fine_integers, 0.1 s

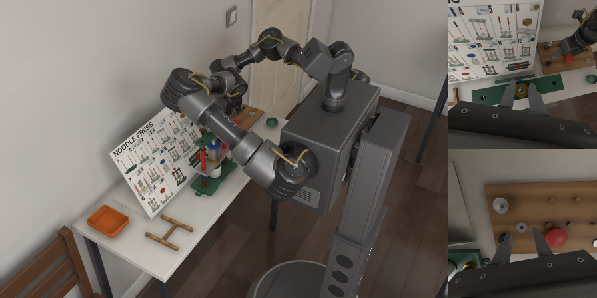R 613 -259 65, 0 0 -100, 20 -98 0, 40. L 493 -24 258, 44 -19 -88, -38 -92 0, 25. Base. Camera -260 1092 1322, 40 -64 -66, -85 -53 -1
61295,-25942,6498,-31221,-3167,-39,4032,49319,-2366,25843,28948,-5769,7413,2549,0,0,0

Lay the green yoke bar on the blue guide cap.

61268,-25944,6520,-31212,-3166,-40,4032,49256,-2376,25610,28945,-5772,7418,1387,0,0,2
